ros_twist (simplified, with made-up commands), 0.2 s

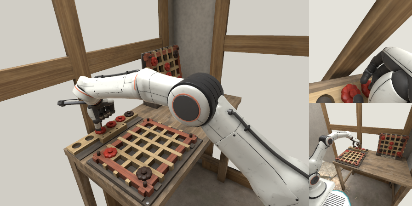R 857 -136 56, 5 -5 -100, 63 -77 7, 15, tips 24 41 154, 24 93 156, 9 61 105, -14 57 94, -30 56 84. Base. Camera 213 332 524, 50 -75 -44, -84 -53 -6

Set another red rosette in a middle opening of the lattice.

twist: {linear: {x: 0.001, y: 0.006, z: -0.038}, angular: {x: 0.00, y: 0.00, z: 0.00}}
gripper: {position: 0.015}
thumb: {thumb_x: 0.000, thumb_y: 0.000, thumb_z: 0.000}
index: {index_x: 0.000, index_y: 0.000, index_z: 0.000}
middle: {middle_x: 0.000, middle_y: 0.000, middle_z: 0.000}
ring: {ring_x: 0.000, ring_y: 0.000, ring_z: 0.000}
little: {little_x: 0.000, little_y: 0.000, little_z: 0.000}
cmd_vel: {linear: {x: 0.000, y: 0.000}, angular: {z: 0.00}}
